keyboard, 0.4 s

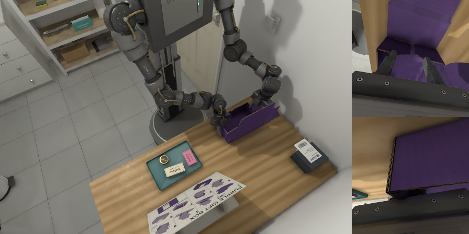R 203 1091 538, 15 88 -45, 90 7 43, 14. L 404 1029 648, -12 99 -7, 49 -1 -87, 60. Base. Camera 1851, -5 86 51, 100 6 0

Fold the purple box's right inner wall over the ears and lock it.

R> d1 x3 L> d1 r2 s1 x1
